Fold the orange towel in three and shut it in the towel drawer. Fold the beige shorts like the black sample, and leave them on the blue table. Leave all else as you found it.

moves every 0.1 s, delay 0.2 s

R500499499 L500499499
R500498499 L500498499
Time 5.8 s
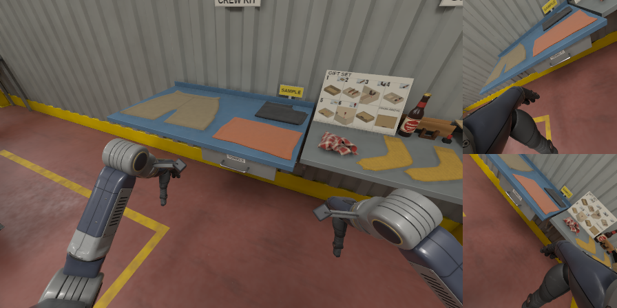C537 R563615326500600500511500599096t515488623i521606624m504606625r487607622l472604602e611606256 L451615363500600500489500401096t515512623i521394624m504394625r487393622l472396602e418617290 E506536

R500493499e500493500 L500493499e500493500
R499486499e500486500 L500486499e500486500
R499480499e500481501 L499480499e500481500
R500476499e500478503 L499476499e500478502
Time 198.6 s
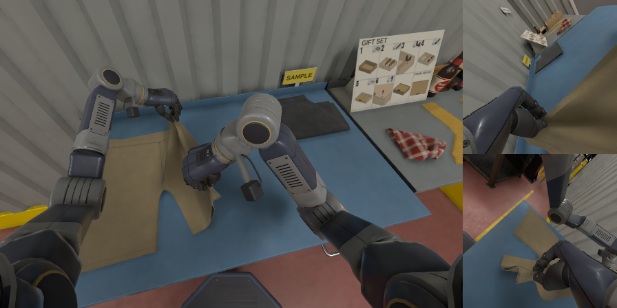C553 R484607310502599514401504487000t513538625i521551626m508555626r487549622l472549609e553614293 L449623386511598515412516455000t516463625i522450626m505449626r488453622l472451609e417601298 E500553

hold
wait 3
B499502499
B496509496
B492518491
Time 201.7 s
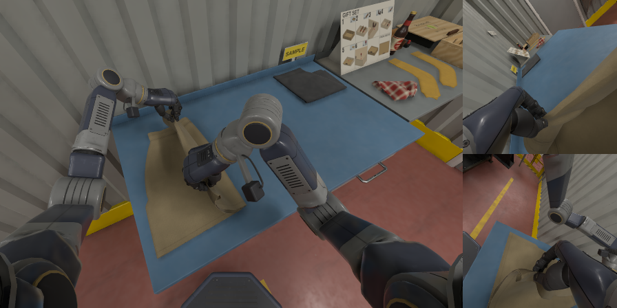C553 R484607309502599514401504487000t512538625i521551625m508555626r487548622l472549609e554614293 L449623386511598515412517455000t516463625i522449626m505449626r488453622l472451609e417601298 E500553

hold
hold
hold
hold
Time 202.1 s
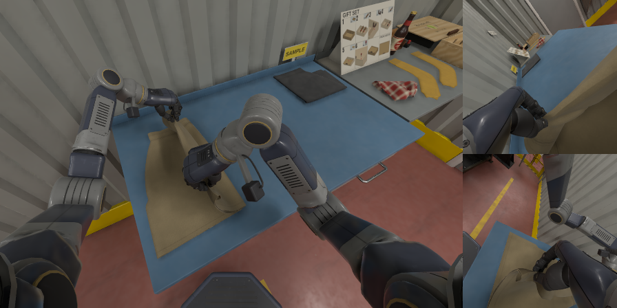C553 R484607309502599514401504487000t512538625i521551625m508555626r487548622l472549609e554614293 L449623386511598515412516455000t516463625i522449626m505449626r488453622l472451609e416601298 E500553

hold
hold
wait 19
R498501498 L500500498
R496503496501500499500e503497503 L498501497501500499500
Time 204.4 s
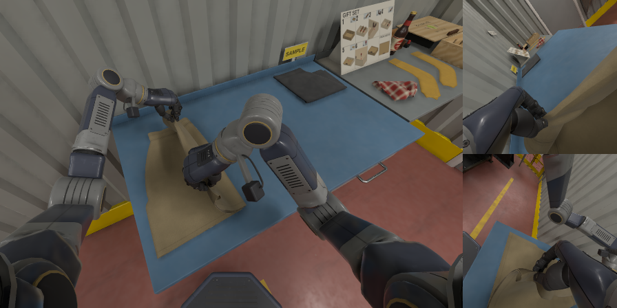C553 R484607309502599514401504487000t512538625i521551625m508555626r487548622l472549609e554614293 L449623386511598515412516455000t516463625i522449626m505449626r488453622l472451609e416601298 E500553

R494506495501500498500e504496505 L496502497502500498500
R492507495501499498500e502496504 L496503497502500498500
R490509494501499497500 L495504496502500498500
R490510493502499497500 L495504496502500498500
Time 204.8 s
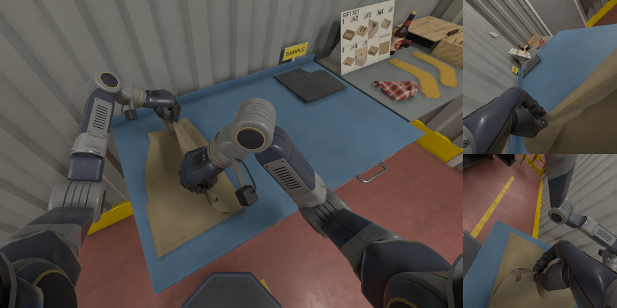C553 R482609308504599515401506487000t512538625i521551625m508555626r487548622l472549609e554613294 L448624386513598516413519455000t516463625i522449626m505449626r488453622l472451609e416602296 E500553

R488512492502500497500 L494506496503500497500
R487513492502500496500 L493506496503501497500
R487515492502499495500 L493508495503501497500
R487516492502499496500 L493509495504500497500
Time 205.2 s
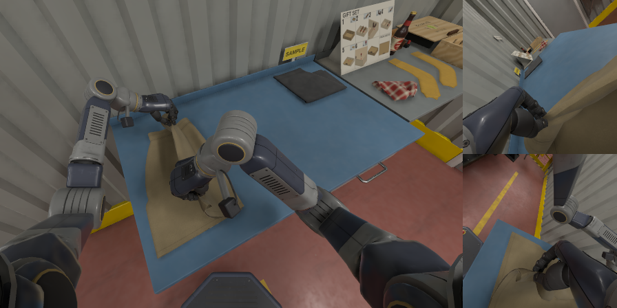C553 R477614306509598517402512486000t512538625i521551625m508555626r487548622l472549609e552613294 L445627385517597520414524456000t516463625i522449626m505449626r488453622l472451609e416605294 E500553

R487517492502499496500 L493510495504500497500
R487518492502499495500 L493510495503500496500
R487519493502499495500 L494511495503501496500
R488519493502499495500 L494512496503501496500
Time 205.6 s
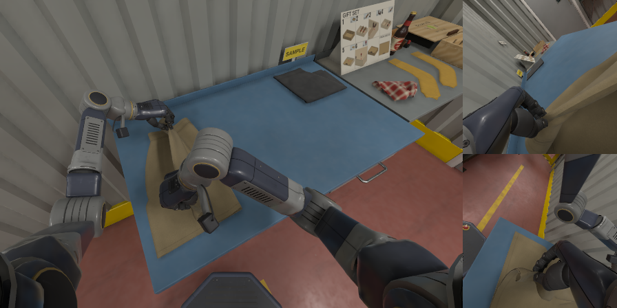C553 R471622303516597520403519485000t512538625i521551625m508555626r487548622l472549609e548613294 L442631383522594525415530458000t516463625i522449626m505449626r488453622l472451609e416609290 E500553

R489520493502499495500 L494512496503501496500
R489520493502500494500 L494512496502501496500
R490520494502500494500 L494512496502500496500
R491519495501500495500 L495512497502500496500
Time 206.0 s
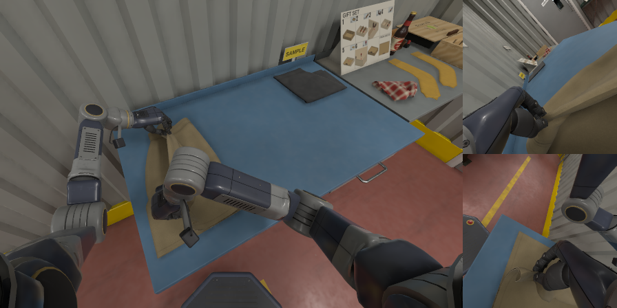C553 R465632300526594523406529485000t512538625i521551625m508555626r487548622l472549609e543613294 L439637382529591528416538461000t516463625i522449626m505449626r488453622l472451609e416612287 E500553

R492518495501500496500 L496512497502501496500
R493518495501499496500 L497512497502501497500
R494517496501499496500 L497511497502501497500
R495515497501500496500 L497510497501500497500
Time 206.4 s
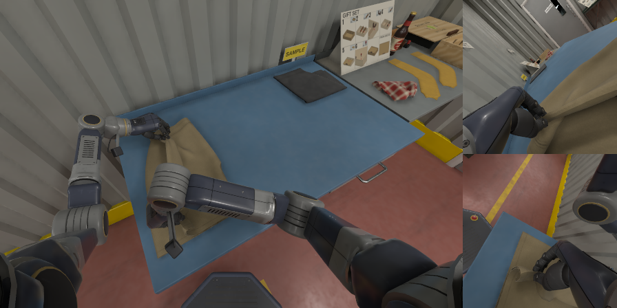C553 R462639299532592525408536485000t512538625i521551625m508555626r487548622l472549609e539613293 L437642381534589530419544462000t516463625i522449626m505449626r488453622l472451609e417613286 E500553

R496513497501500497500 L498508498501500498500
R497511497501500497500 L498507498501501498500
R498508497 L499505498
R499506498501500499500 L500504498501500499500
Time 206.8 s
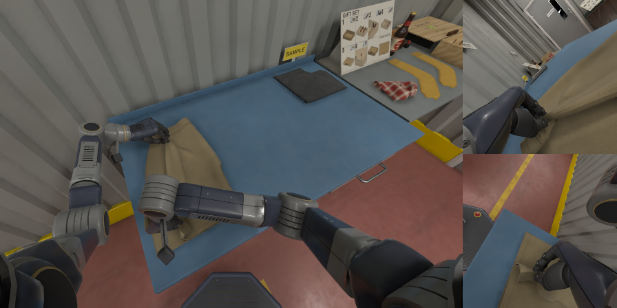C553 R460646298537589526410542485000t512538625i521551625m508555626r487548622l472549609e536613292 L435647381538587532420548464000t516463625i522449626m505449626r488453622l472451609e417613286 E500553

hold
hold
hold
hold
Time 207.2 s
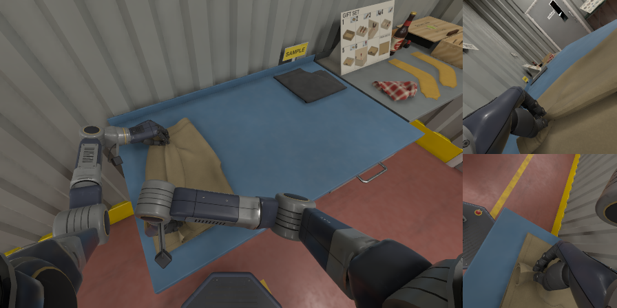C553 R459648298539588527411543486000t512538625i521551625m508555626r487548622l472549609e535613292 L435648380539586533421550464000t516463625i522449626m505449626r488453622l472451609e417613286 E500553

R499500499t508539479i498481491m497488494r500501500l500502500 L500499499t504462480i496522489m500510494r500498500l500498500
R498500498t505519492i499497497m497498497r500511501l498509501 L499499498t501482492i498505497m499498497r499488501l498492501
R498499498t503493499i500514500m497512499r500521500l499520501 L499499498t499507499i499486500m499485500r499479501l499482501
R499498498t503483499i500520500m498516499r500523501l500522500 L499498498t499517500i499481500m500481500r499475501l500480500
R499498498t503479500i500520500m498517500r501513499l502515499 L499497498t500521501i499480499m500481500r501485499
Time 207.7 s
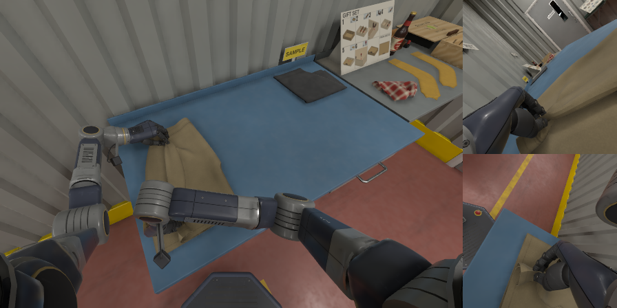C553 R458648297539588527411543485002t512539624i521553625m506556625r487554622l471555610e534613292 L434648380539586532421549464000t516461624i522447626m504447625r487446622l471446610e417613286 E500553

R499498498t501486501i500511500m499509501r501507499l501507499 L499497498t500513501i500488500m500490500l501492499
R499497498t500496500i500503500m499503500l501503499 L499497498t500504500i500496499m500497500l501495500
R499497498i500499500m500499500 L499497498i500501500l501497500
R499497498 L499497498i500501500
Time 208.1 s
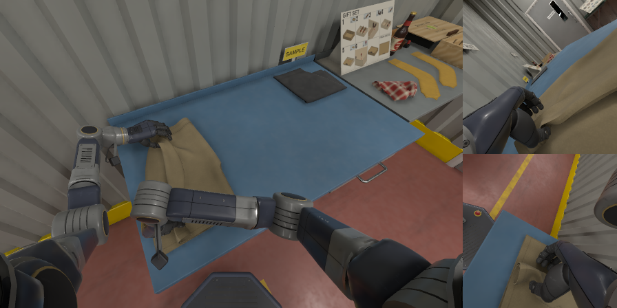C553 R457648297539588527411543485039t515520624i521574625m504574625r488572622l472574610e534612292 L434648380539586533421549464038t515479624i521427626m504427625r488427621l472428609e417613285 E500553

R499497498 L499497497
R499497498 L499496497
R499497498 L499496498
R499497498 L499496498
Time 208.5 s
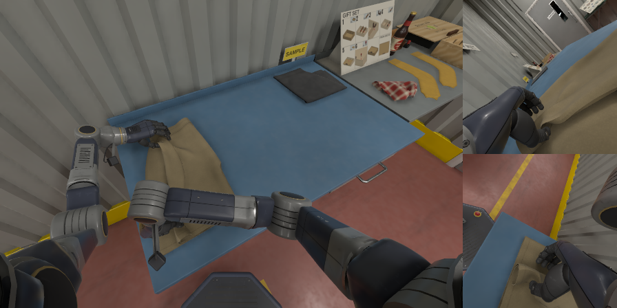C553 R456647296539588527411543485037t515521624i521573625m504572625r488573621l472575609e533612292 L433647379539586533421549464036t515479624i521428625m504428625r488427621l472425609e416613285 E500553

R500497499 L499496498
R500496499499500501500 L500495498499500502500
R500495499498499503500 L500495498498499504500
R501494500497500505500 L500494498497499505500
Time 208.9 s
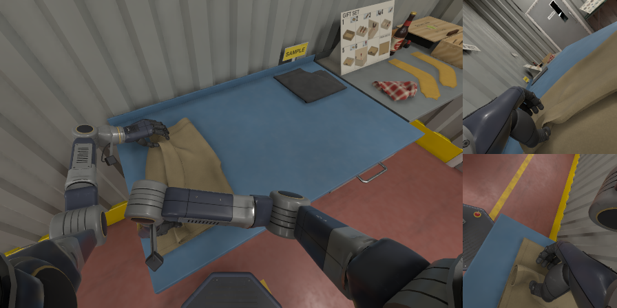C553 R456646296539588527411543485037t515521624i521573625m504572625r488573621l472575609e532611293 L432645379539586532421549464036t515479624i521428625m504428625r488427621l472425609e416613285 E500553

R501494500497500505500 L501493497496499505500
R500493500498500505500 L501492497497499506500
R500492501498500505500 L500492496497499506500
R500492501497500505500 L500491496496498505500
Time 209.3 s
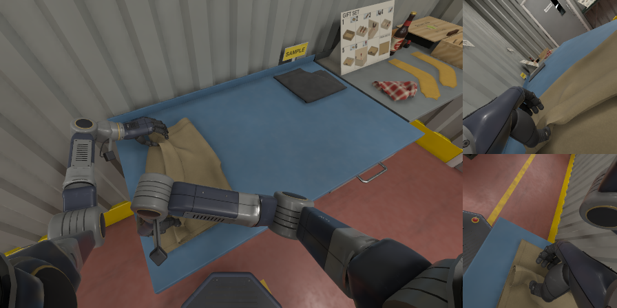C553 R455643296532592523408537483037t515521624i521573625m504572625r488573621l472575609e534612292 L431643378532590529418541461036t515479624i521428625m504428625r488427621l472425609e415613284 E500553

R499492501497500505500 L501491497496498505500
R499491502497500505500 L501491497497499506500
R500492501498499505500e505499503 L501491496497499506500e494496500
R501495500 L501494497
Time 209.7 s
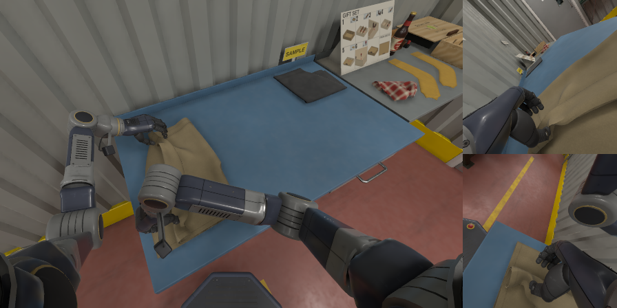C553 R454640297525595519406529482037t515521624i521573625m504572625r488573621l472575609e536613292 L431640377523594524416532457036t515479624i521428625m504428625r488427621l472425609e415613284 E500553

R501498500500500501500
hold
hold
R503499502499500501500 L503498498499501501500
R505499506498500503500 L506498498499501503500
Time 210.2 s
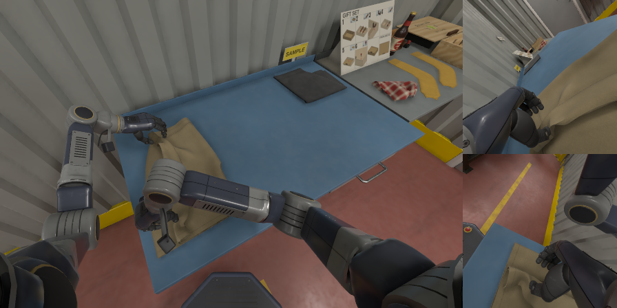C553 R454638297522596518405525481037t515521624i521573625m504572625r488573621l472575609e537613293 L431638376519596522415527455036t515479624i521428625m504428625r488427621l472425609e413612283 E500553

R507499510498500504500 L509499498498500504500
R509500512498499504500 L510500497497500504500
R510500514497499506500 L512499496497501505500
R511500516496499507500 L513499496496501507500
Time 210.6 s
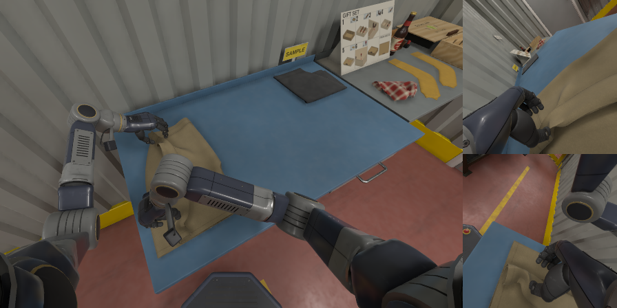C553 R455638300518597516404521481037t515521624i521573625m504572625r488573621l472575609e540614292 L432638376516597520414524455036t515479624i521428625m504428625r488427621l472425609e413612284 E500553

R512499518496499507500 L514499496495501508500
R512500519496499508500 L514499496495501508500
R511501518496498509500 L514500496495501508500
R511500518495498509500 L513500496494501509500
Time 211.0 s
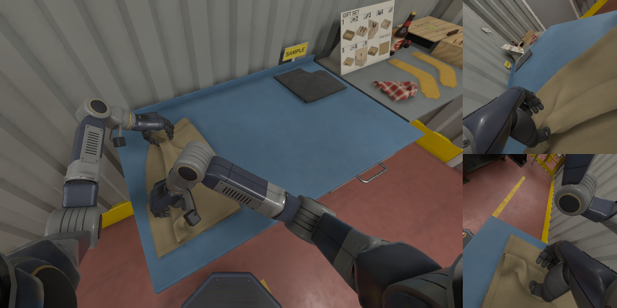C553 R460638308507599510403509478037t515521624i521573625m504572625r488573621l472575609e548617290 L438638374505599513411511456036t515479624i521428625m504428625r488427621l472425609e414611286 E500553

R510501516495499509500 L512500496494502509500
R509501515495499510500 L512500496494502510500
R507502512495499510500 L511501495494501510500
R505503509495498509500 L509501496494501509500
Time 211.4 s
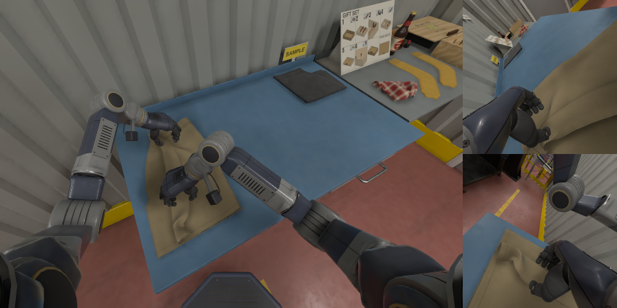C553 R463639315495600504403496475037t515521624i521573625m504572625r488573621l472575609e552619288 L442639372494600505410497457036t515479624i521428625m504428625r488427621l472425609e415610289 E500553

R502504507496498508500 L506503496495501507500
R501505505497499506500 L504505496496501506500
R501508503497500505500 L504508496497500505500
R501510503497500505500 L504509497497500505500
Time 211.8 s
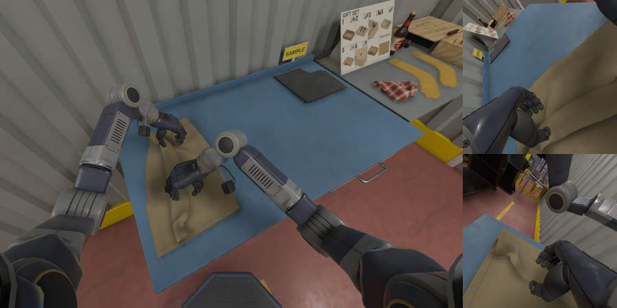C553 R464640319481598496406480474037t515521624i521573625m504572625r488573621l472575609e553620285 L445640371480598497411481459036t515479624i521428625m504428625r488427621l472425609e416607293 E500553

R501511503498499504500 L504510497497500504500
R501510502499499504500 L503510497498501503500
R500510500499500503500 L502510498498501503500
R500508500498500503500 L502509498498500503500
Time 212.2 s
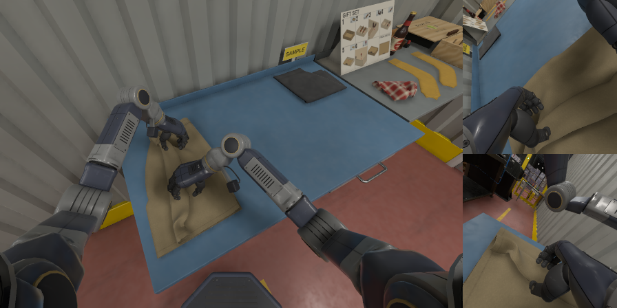C553 R464644321474596492407473474037t515521624i521573625m504572625r488573621l472575609e554621284 L446644369473596492412473461036t515479624i521428625m504428625r488427621l472425609e418606294 E500553

R501507500 L502506499499500502500
R501505499499500502500 L501505499499500501500
R499502498 L499502498
R497500497 L497500497500500501500
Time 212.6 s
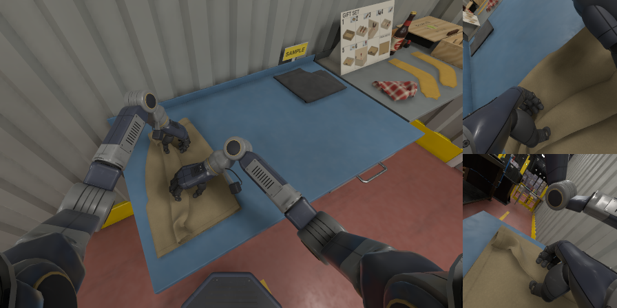C553 R464648322470595489409468474037t515521624i521573625m504572625r488573621l472575609e554622282 L446648369470595490413468462036t515479624i521428625m504428625r488427621l472425609e419606295 E500553

R495499496 L495499496
R494499495 L494499496
R493499495 L493499495
R491499494 L492499495
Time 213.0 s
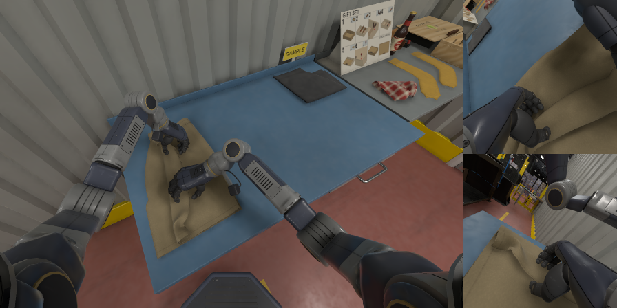C553 R462649321469594489409467475037t515521624i521573625m504572625r488573621l472575609e553623282 L445649368469594489413467462036t515479624i521428625m504428625r488427621l472425609e419607294 E500553

R490500493 L491499494
R490500493 L490499494
R489499493 L488499493
R488499492 L488499493
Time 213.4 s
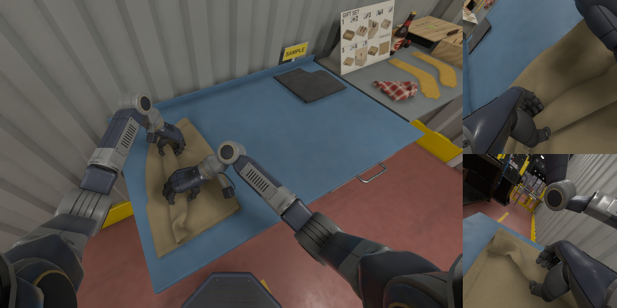C553 R458649319469594489409467474037t515521624i521573625m504572625r488573621l472575609e552623282 L441649366469594489413467462036t515479624i521428625m504428625r488427621l472425609e417608292 E500553

R488499492 L489499493
R488499492 L489499493
R489500492 L489499494
R489500493 L490499494e493499496
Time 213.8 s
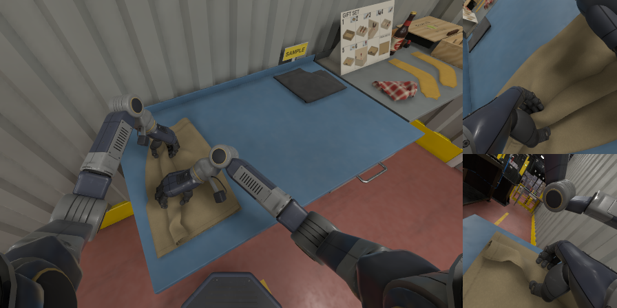C553 R453649316469594489409467474037t515521624i521573625m504572625r488573621l472575609e549622282 L436649364469594489413467462036t515479624i521428625m504428625r488427621l472425609e415609290 E500553

R490499493 L490499494
R491499494 L491499495
R493499494 L493500495
R494500495 L494499496
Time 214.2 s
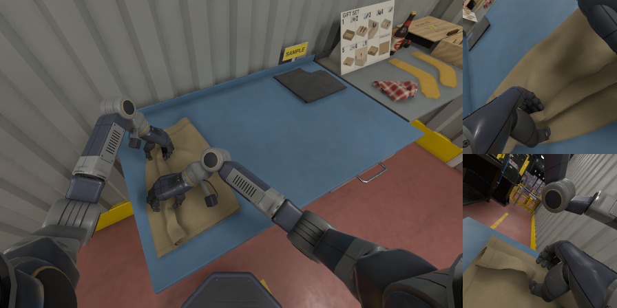C553 R448649313469594489409467474037t515521624i521573625m504572625r488573621l472575609e547622283 L431649362469594489413467462036t515479624i521428625m504428625r488427621l472425609e412609287 E500553

R495500496 L495499497
R497499497 L497499497
R499499498
L500499498
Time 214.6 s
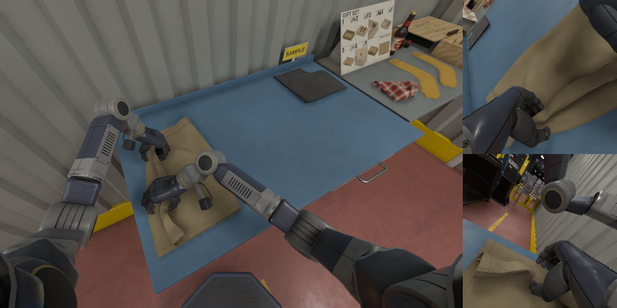C553 R444649311469594489409467474037t515521624i521573625m504572625r488573621l472575609e545621283 L428649360469594489413467462036t515479624i521428625m504428625r488427621l472425609e411610286 E500553

hold
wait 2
R500499498 L500499498
R499499496 L499499497
R498499494 L497500496
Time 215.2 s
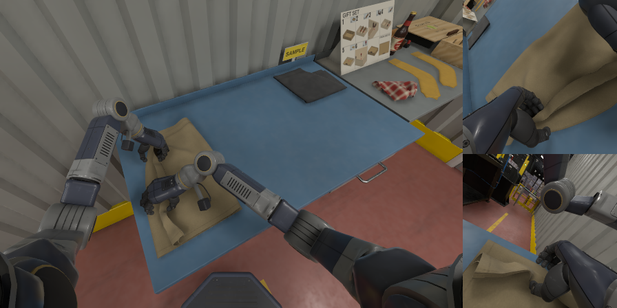C553 R444649311469594489409467474037t515521624i521573625m504572625r488573621l472575609e545621283 L427649360469594489413467462036t515479624i521428625m504428625r488427621l472425609e411610285 E500553

R497499494 L496500495
R496500493 L496499494
R496500492 L495499494
R495499491t500500501 L494499493
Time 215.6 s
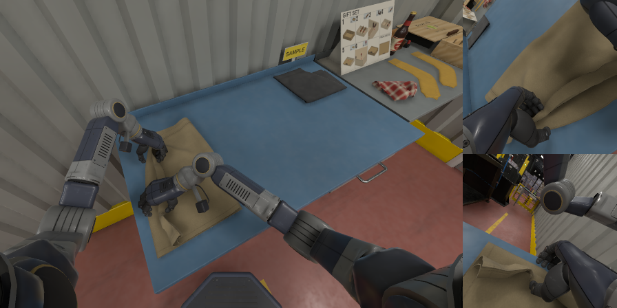C553 R443649309469594489409467475037t515521624i521573625m504572625r488573621l472575609e545622283 L426649359469594489413467462036t515479624i521428625m504428625r488427621l472425609e411610284 E500553

R495499490 L494498493
R494499489 L494499492
R494499489e499499502 L493499492
R493499489 L493499492
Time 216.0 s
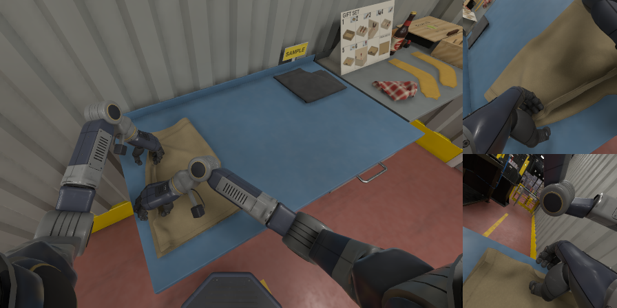C553 R440649306469594489409467474037t515521625i521573625m504572625r488573621l472575609e544622282 L423649356469594489413467462036t515479624i521428625m504428625r488427621l472425609e410611282 E500553

R493499489 L492498492
R492498486 L492498491
R492498485 L492498491
R492498486 L493497491
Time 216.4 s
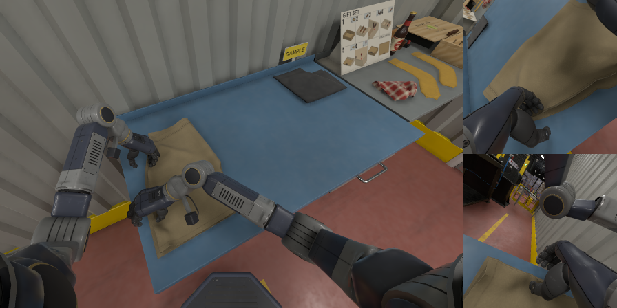C553 R437649302469594489409467474037t515521625i521573625m504572625r488573621l472575609e543622282 L420648353469594489413467462036t515479624i521428625m504428625r488427621l472425609e409612279 E500553

R493496487 L493496492
R494495491 L494496494
R496495494 L496495496
R498493496 L496493497
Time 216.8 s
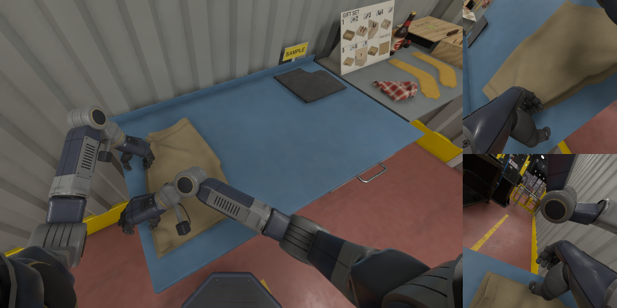C553 R433648296469594489409467474037t515521625i521573625m504572625r488573621l472575609e542622281 L416648350469594489413467462036t515479624i521428625m504428625r488427621l472425609e408613276 E500553

R498491498 L497490497
R499490498 L498489497
R500489498 L498489498
R500489499 L499489498
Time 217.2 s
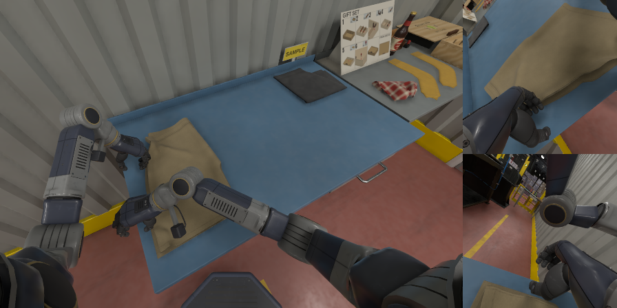C553 R432645294469594489409467474037t515521625i521573625m504572625r488573621l472575609e541621282 L414645349469594489413467462036t515479624i521428625m504428625r488427621l472425609e407613276 E500553

R500490500 L500490498
R500492499 L500492498
R501494499 L500494499
R501496499 L501496499
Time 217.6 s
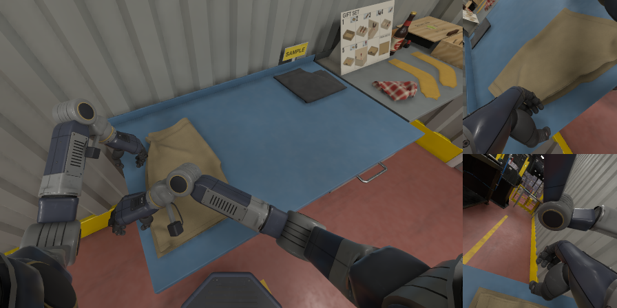C553 R431640294469594489409467475037t515521625i521573625m504572625r488573621l472575609e540620284 L413640348469594489413467462036t515479624i521428625m504428625r488427621l472425609e405611277 E500553

R501498499 L501498499
hold
hold
R503499502t500496499i500504500m500504500r500504500l500504500 L501499501501499500500t500504500i500496500m500496500r500496500l500496500
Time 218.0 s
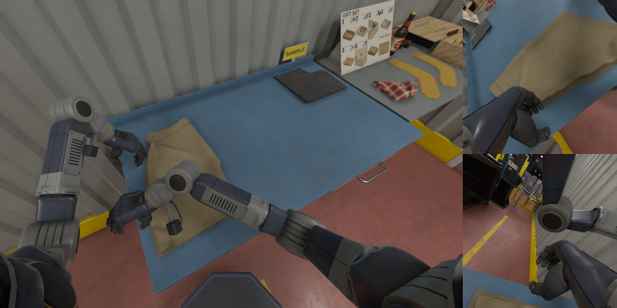C553 R431639294469594489409467475037t515521625i521573625m504572625r488573621l472575609e540620284 L413639348469594489413467462036t515479624i521428625m504428625r488427621l472425609e405611277 E500553

R504498505501501499500 L502499502501498499500
R506496508501503499500t500497500i500503500 L502498503501497499500t500503500
R507495509500503499500 L502498505501496499500
R508495511500504498500 L502498506501495499500
R508494513501504498500 L502499506502495499500
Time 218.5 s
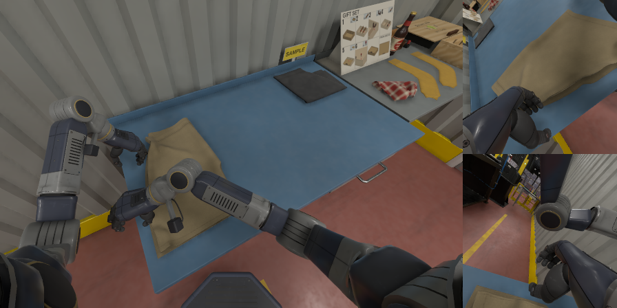C553 R432638296469595490408468476044t515518624i521576625m504576625r488577621l472578609e540620284 L413639349470595489414468460043t515482624i521424626m504424625r488423621l472422609e405611277 E500553

R509494515501505498500 L502498507503494499500
R511493517500505498500 L502498507502493499500
R512493519500505497500 L503498508502492499500
R513493520501506497500 L503498510503492498500
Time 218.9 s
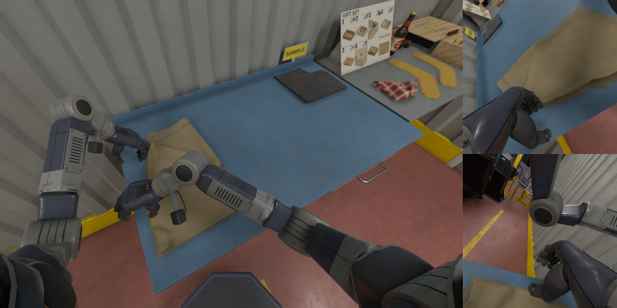C553 R436636302472596493406471482044t515517625i521576625m504576625r488577621l472579609e542620285 L414639352473596489417471452044t515483624i521424626m504424625r488423621l472421609e406611278 E500553

R513493521501507497500 L503499510503492498500
R514493523501507497500 L503498510503491498500
R515493524501507497500 L503498511503491498500
R516494525501507496500 L503498511503491498500
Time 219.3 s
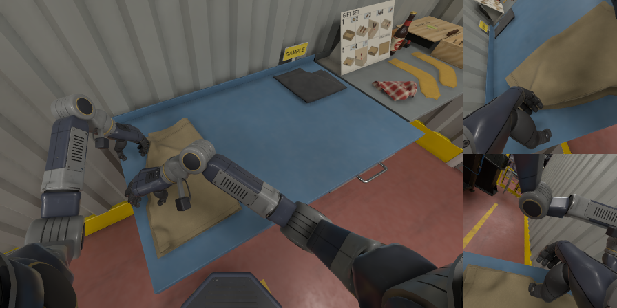C553 R441634312475597496404475491044t515517625i521576625m504576625r488577621l472579609e543618288 L414638357477597490423475441044t515483624i521424626m504424625r488423621l472421609e407611279 E500553

R516495526501508496500 L503497512504490498500e500499502
R516496527501508496500 L503498512504489498500
R517497527501508497500 L503498512504489498500
R517498527501508497500 L504498512503490498500
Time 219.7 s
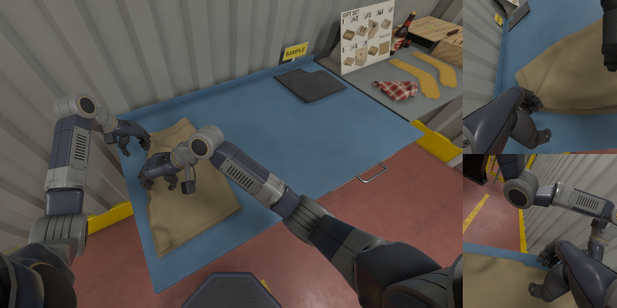C553 R449631325481598500402481503044t515517625i521576625m504576625r488577621l472579609e545616291 L416638363482598491433481428044t515483624i521424626m504424625r488423621l472421609e408611280 E500553

R518499528501508498500e507494508 L504497512503490498500
R518499528501507499500 L503497512504489498500
R518500528502507499500 L503498512504489498500
R517499527502507499500 L504498512504490498500
